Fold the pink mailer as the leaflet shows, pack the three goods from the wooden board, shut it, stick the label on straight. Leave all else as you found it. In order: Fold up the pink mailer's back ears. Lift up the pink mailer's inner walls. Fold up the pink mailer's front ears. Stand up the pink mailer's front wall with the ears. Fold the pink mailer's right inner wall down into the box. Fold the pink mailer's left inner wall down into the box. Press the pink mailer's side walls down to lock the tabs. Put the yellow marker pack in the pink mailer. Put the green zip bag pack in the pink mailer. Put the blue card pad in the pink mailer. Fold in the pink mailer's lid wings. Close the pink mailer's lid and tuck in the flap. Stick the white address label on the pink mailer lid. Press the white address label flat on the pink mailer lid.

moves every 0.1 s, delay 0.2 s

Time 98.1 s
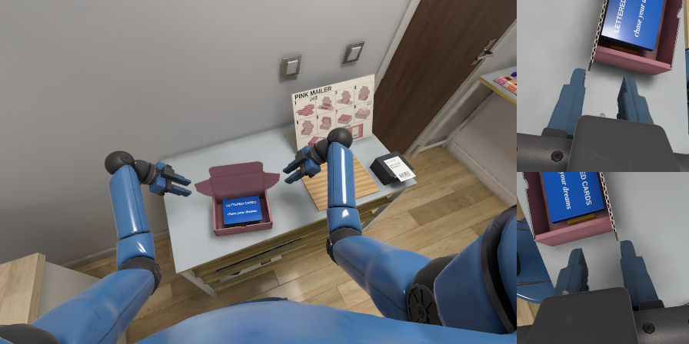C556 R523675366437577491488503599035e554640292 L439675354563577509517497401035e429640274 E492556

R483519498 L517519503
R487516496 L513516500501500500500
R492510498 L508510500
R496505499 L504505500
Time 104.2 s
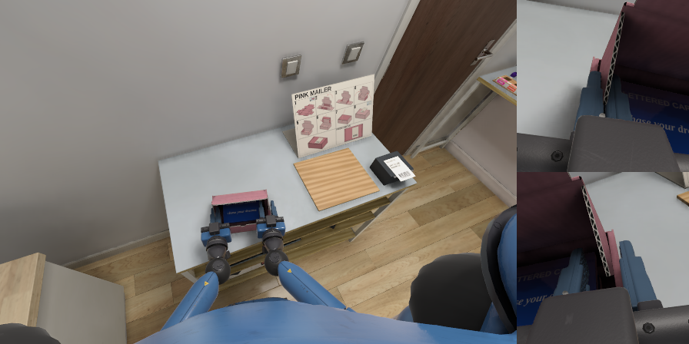C556 R506693347489522597599504511040e563648237 L459694340483523596598497518006e436648219 E492556

R503488472499498494500
R502483473498496489500 L499500500499500500500
R499479483497494483500
R497476495497493478500 L499500500500500500500
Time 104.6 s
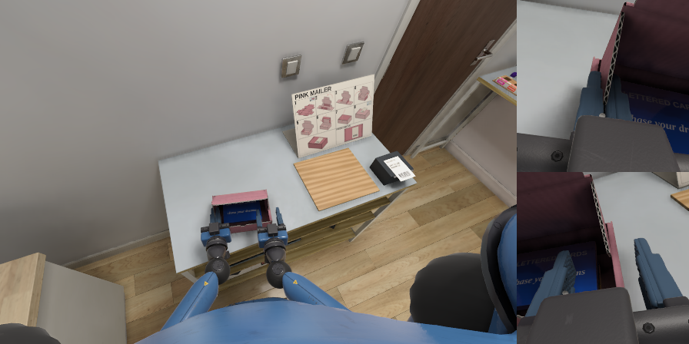C556 R507689336488524596599497513060e570646233 L459694341484522596598498517006e436648219 E492556

R495474501496492475500
R494473504496491474500
R493473505496490474500 L500500500500500501500
R494473506496489474500
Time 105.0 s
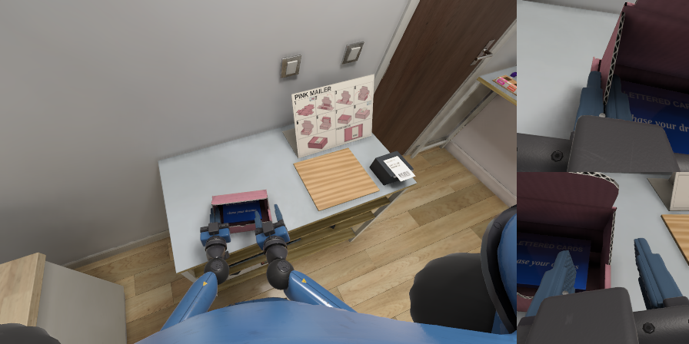C556 R505677334487535593588462527060e575645231 L459694340484523596599498517006e436648218 E492556

R494472507496487473500
R494471507495486472500 L500500500500500500500
R493470507495485471500 L499500500500501500500
R492469508495483471500
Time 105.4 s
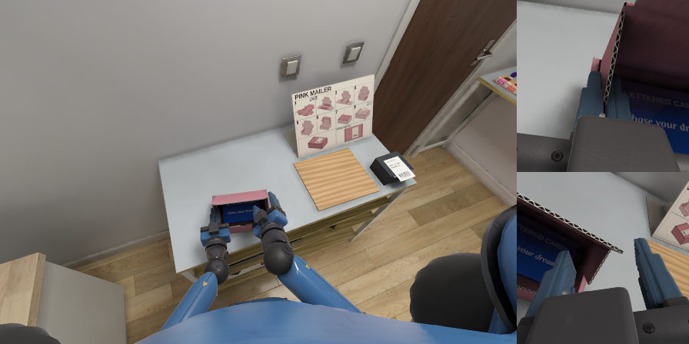C556 R503666336487545588565437542060e572646232 L459694340484523596599499516006e436648218 E492556

R491469508495482471500
R489471508495481471500
R484483508495483476500 L500500500500500501500
R479496507496487482500
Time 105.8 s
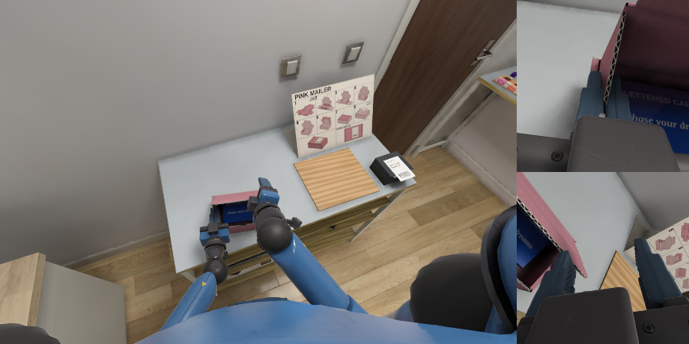C556 R499651340488560579512422561060e558650243 L459694340485523596599499515006e436648218 E492556

R478510503498493490500
R481519499498497496500 L500500500500501501500
R489521495497499499500
R496519493496500500500 L500500500
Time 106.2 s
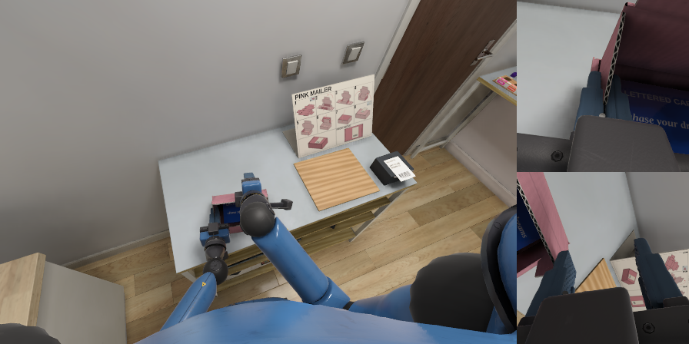C556 R491653341489565575491424564060e551650249 L459693340486523596599500515006e436648217 E492556

R499520493494500499500 L500500500500500500500
R500521494492500499500
R500522498490500499500 L500499500499501500500
R500522502489500499500
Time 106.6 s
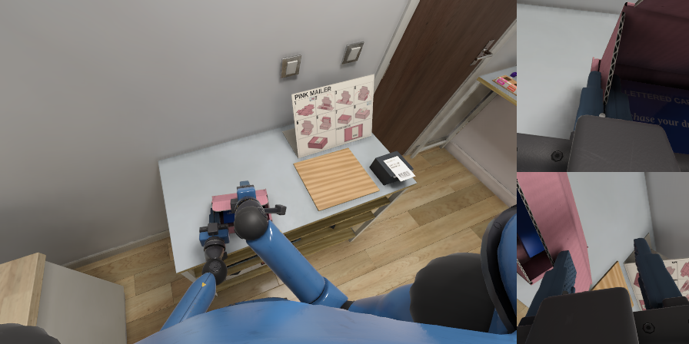C556 R489662339490572569489430571059e551650250 L458694340486522597599500514006e436648217 E492556

R499522504489500499500
R499522506488500499500 L500500500
R499521506487500498500 L500500500500501501500
R499519505487501498500
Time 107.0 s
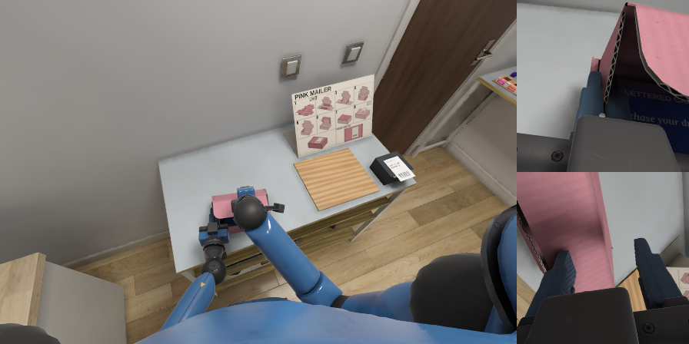C556 R488671339491583555488444582060e547650254 L458694340487523596599500513006e436648217 E492556

R499517506487501499500
R500515507488500499500
R500513508490500498500 L500499500500501501500
R500511509491500498500
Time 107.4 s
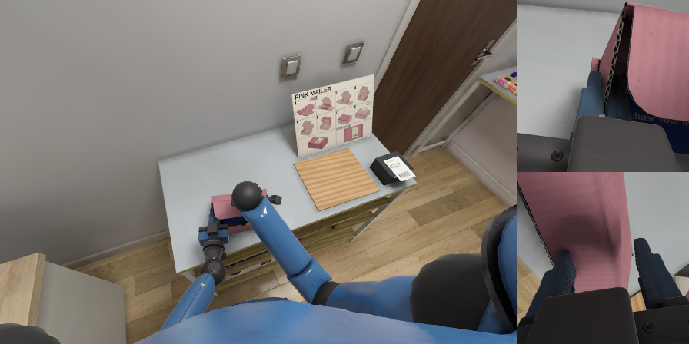C556 R488678342494592538487462591060e541649262 L458694340488523597599501512006e436648217 E492556

R500508508493500499500
R500505506496500500500
hold
hold
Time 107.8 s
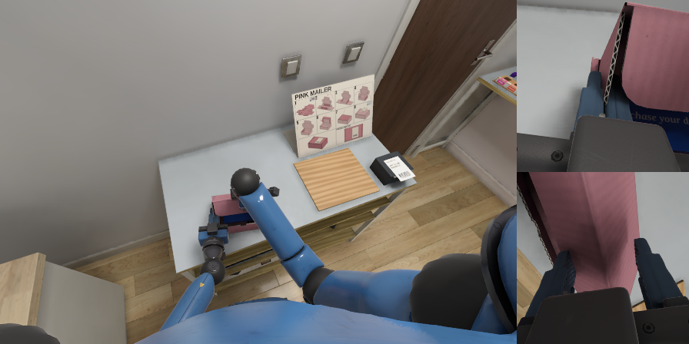C556 R488681344495596528485472595060e537648267 L458694340488523597599502512006e436648216 E492556

hold
R501501501501501500485 L500500500500500500510
R501501500
R501502498 L500499499
R501502497 L500499497
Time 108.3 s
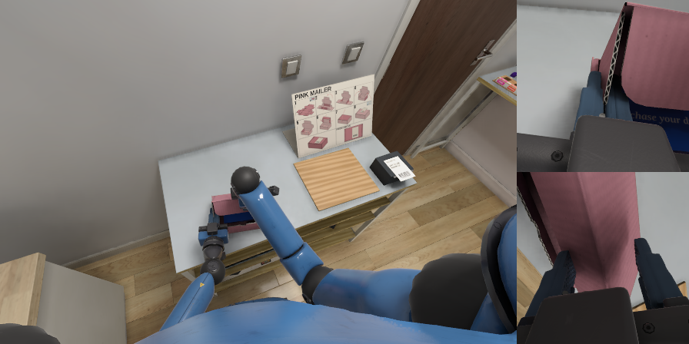C556 R488682345495596527486473595060e537647268 L458694341488523597599502512006e436648217 E492556

L501497489
R500501498 L503495481
R500501497 L503493473499501499500
R500502497501500500500 L502491470497501498500
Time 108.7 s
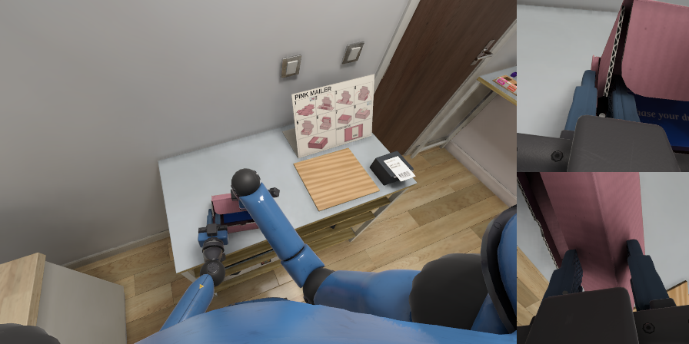C556 R488682344495596527486472595046e538648267 L458693337488523597599502512016e433647213 E492556

R500503497502500500500 L499490478493502496500
R501503497503500500500 L497491490489502494500
R501504497504500501500 L497492498488502493500
R500504498504500501500 L497493502488503493500
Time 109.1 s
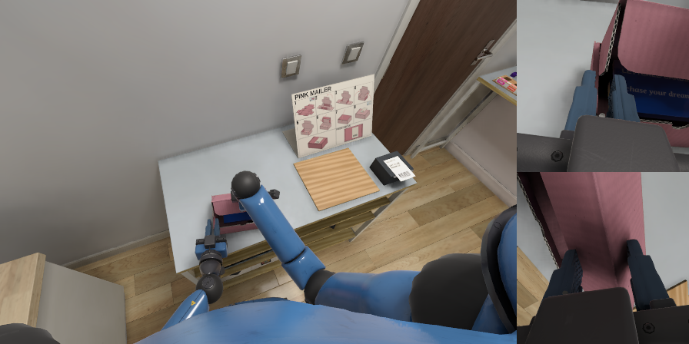C556 R488683343495595530486470594046e539648265 L459689327491531595600498510016e428643204 E492556

R500504498504500501500 L496494505488503494500
R500504498504500501500 L495494507488502494500
R500505497504500500500 L495494509487502493500
R500506497505500500500 L494493511484503492500
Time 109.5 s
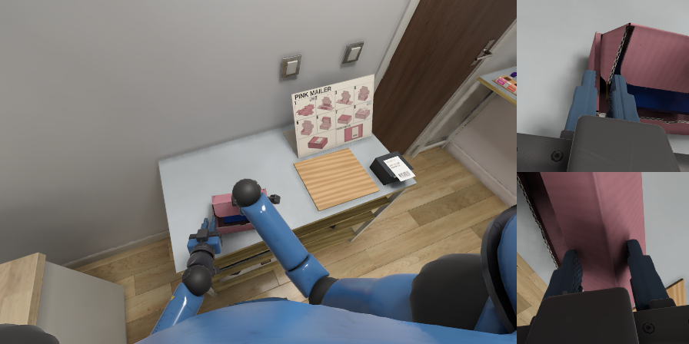C556 R488684342494593535486464592046e541649262 L457686327498547588599491508016e432643202 E492556

R500506497506500501500 L494492512480503490500
R501508496507500502500 L495490514477503489500
R501509496508500502500 L498490515476503489500
R501510496509500501500 L505494514478503491500
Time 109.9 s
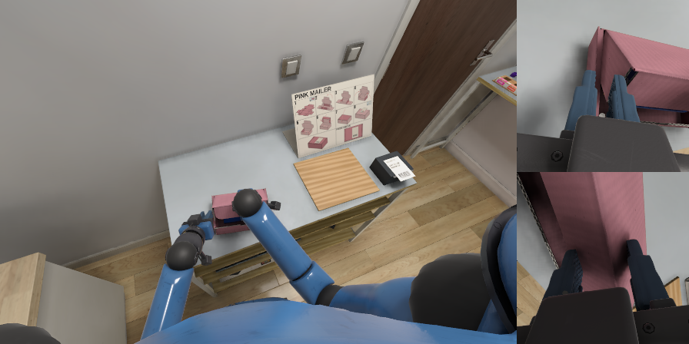C556 R488686340493590544487456589046e545650256 L454683333509570571597478508016e443648215 E492556

R500510497510500501500 L515501512482502493500
R500511497509500501500 L526509509489500496500
R501511497509500502500 L531513506495500499500
R501510497509500502500 L526514502
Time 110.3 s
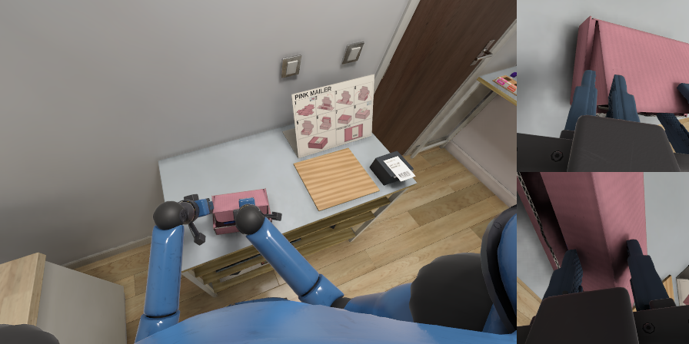C556 R489690338492583555488445582046e550650251 L457681338521584549595470512016e444650231 E492556

R501509498508500501500 L517512500
R500507499506500501500 L508508499
R500504499 L502505499
R500502500501500500500
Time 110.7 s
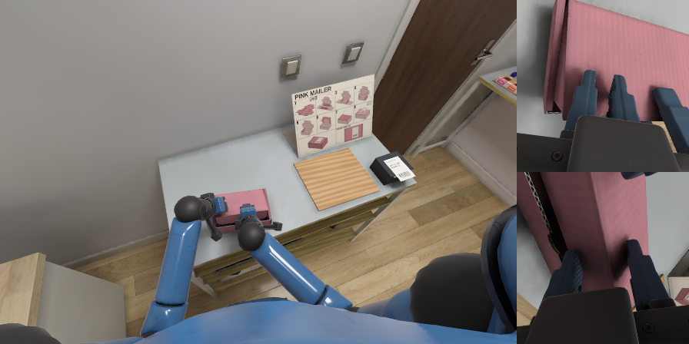C556 R489694337490574566489433574046e555650246 L468687339521586546594470513016e444650235 E492556

L500501500
hold
R500500501500500500497
R499500501500500500510
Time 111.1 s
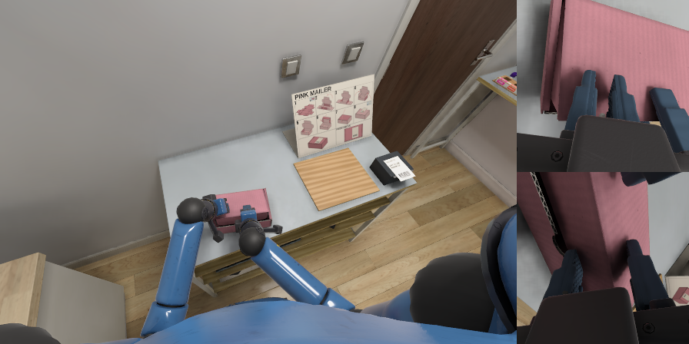C556 R489695337490573567489432572046e556650246 L468688339522586546594469513016e444650234 E492556

R499499501
R499496499 L500501500
R498489494
R499481489500501501500 L500502499
R503476485500502502500 L500503498
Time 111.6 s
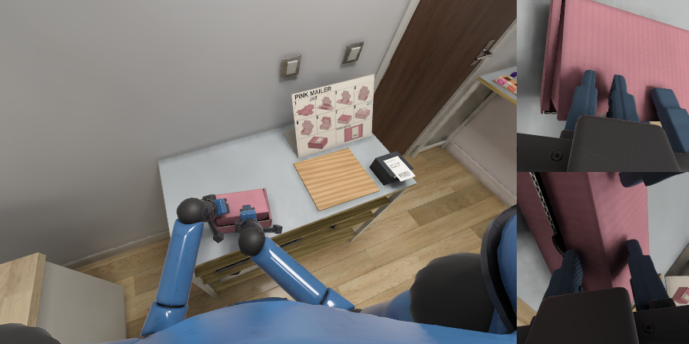C556 R489693336490573567489432572056e556650245 L468688339522586546594469513016e444650234 E492556

R511477485500503503500 L500505498
R522484493500506505500 L500507496
R533493502500509508500 L500509495
R540498512499512511500 L501511495
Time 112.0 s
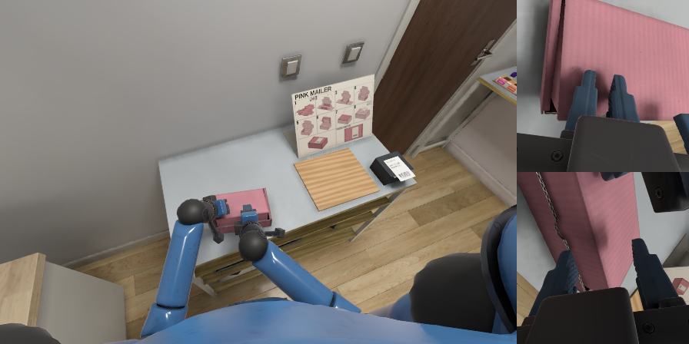C556 R492684330489573568495432573056e562649241 L468689339522586546594469513016e444650233 E492556

R545500521499514514500 L501512495
R551500529499516517500 L500511496
R556499534500518519500 L500509497
R559499532500517519500 L500507498
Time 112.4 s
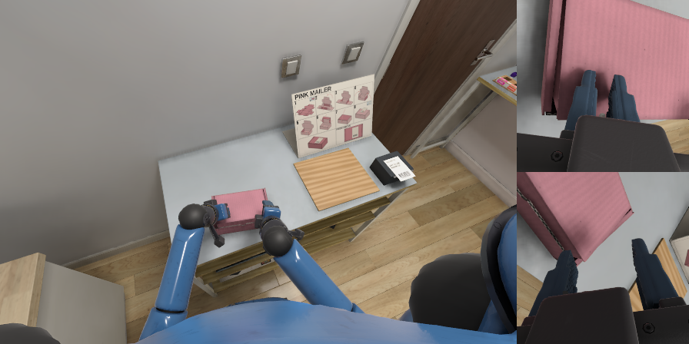C556 R510683337489572568521434572056e562647231 L468693337522586546594469513016e443650231 E492556

R562499527499516518500 L500506499
R564499524499515517500 L500505499
R565500521499515517500 L500504499
R569499513499516518500 L500504499
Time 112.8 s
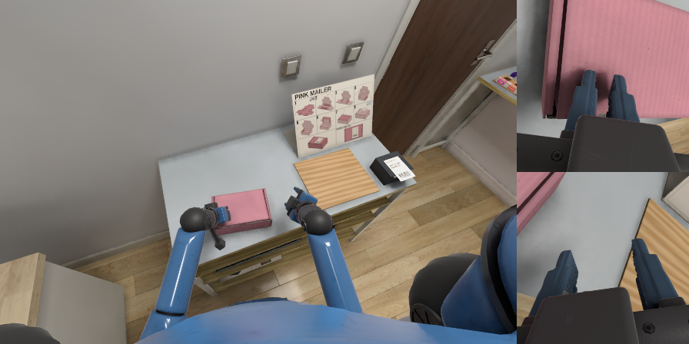C556 R537683350486569571556447563056e551648230 L469696336522586546594469513016e443650230 E492556

R573499505498516519500 L500504499
R575499501498517520500 L500503499
R579499494497519524500
R582499485497522529500 L500499499
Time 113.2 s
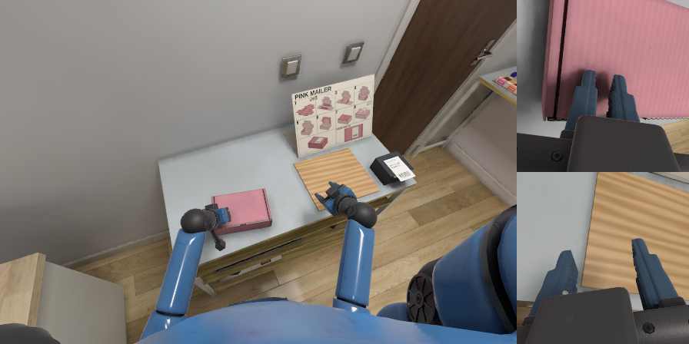C556 R568682355483566573582469548056e546650241 L469698336522586546594469513016e443650230 E492556

R576499479496523532500 L500494500
R565499478495523533500 L499489502
R558498481494523534500 L497486511498503499500
R554498486493523534500 L494487521496506498500
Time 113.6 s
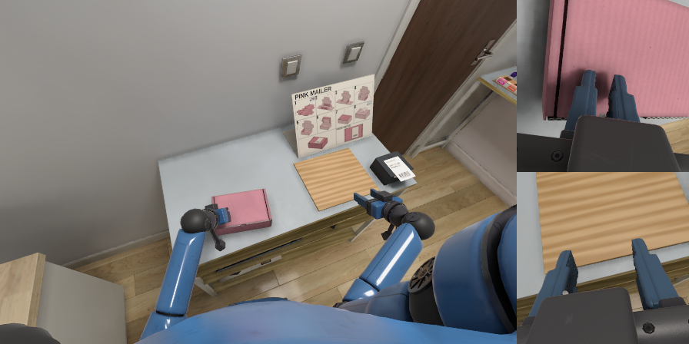C556 R602682348479561576598512518056e554650253 L468696336522586546594469513016e443650230 E492556

R551498490493522534500 L490491534494508498500
R547499493493521534500 L487495545492511497500
R546499495492521535500 L486496550491513496500
R546498497492521535500 L486496550492513496500
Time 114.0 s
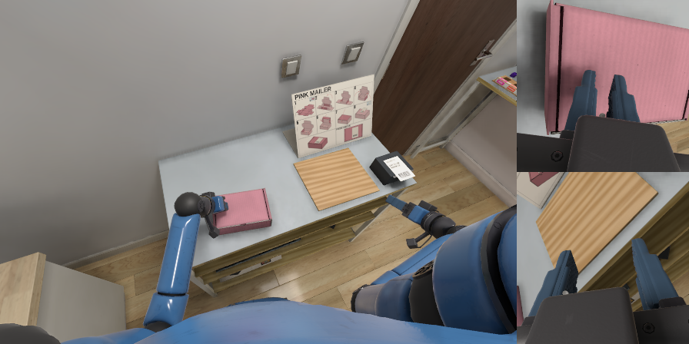C556 R625681342474556579578560483056e571647261 L465692348528589537594467506016e444649251 E492556

R542498497492519533500 L486496547493513496500
R538498497493517531500 L486495543493512496500
R531498498494514525500 L489495533494509497500
R522498500495509517500 L492497523496506498500
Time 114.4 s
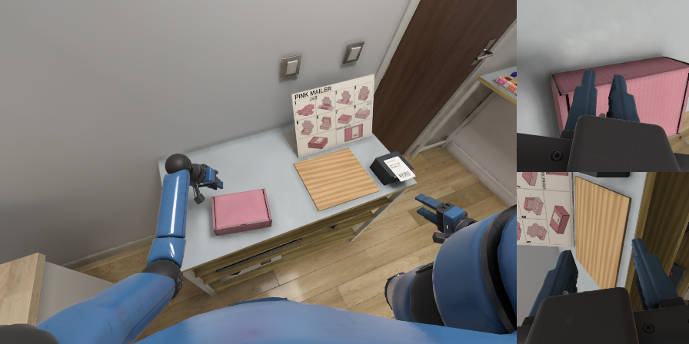C556 R643680340471551581535584459056e586642263 L460690366539590521592462493016e441641274 E492556

R512499500497505509500 L496499512498503499500
R504499499499502503500 L498499504
hold
hold
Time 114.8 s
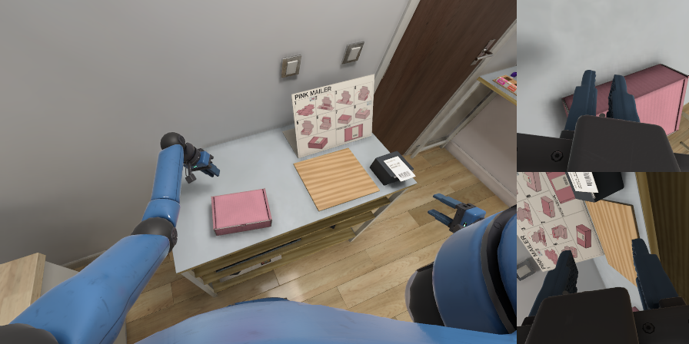C556 R653680340469548582503586450056e597635266 L456689378544589510589457486016e438629292 E492556

hold
hold
hold
R500501501 L500501500
